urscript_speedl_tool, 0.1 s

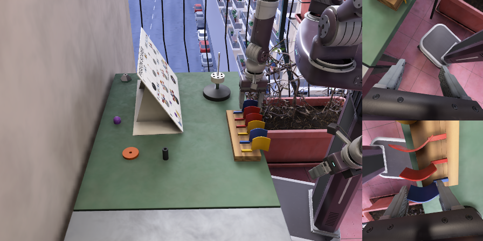R 262 712 1030, 0 100 1, -100 0 1, 59. L 421 698 661, -17 87 46, 94 0 34, 74. Base. Camera 781, -1 61 79, 100 1 0

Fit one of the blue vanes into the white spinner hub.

speedl(in_tool([-0.003, 0.009, -0.098, 0.00, 0.00, 0.00]), a=5) # right
rq_move(105) # right
speedl(in_tool([0.000, 0.000, 0.000, 0.00, 0.00, 0.00]), a=5) # left
rq_move(55) # left
set_base([0.000, 0.000, 0.00])
